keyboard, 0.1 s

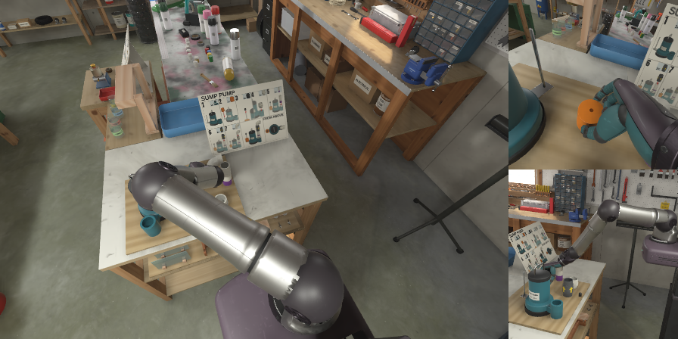R -276 841 586, -44 90 -1, -26 -11 96, 29, tips 15 16 124, 15 76 125, 7 44 64, -10 41 57, -22 41 52. Base. Camera 1765, 0 80 61, 100 0 0

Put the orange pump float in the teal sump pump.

> a8 r20 q4 x15 ring 0 1 -1
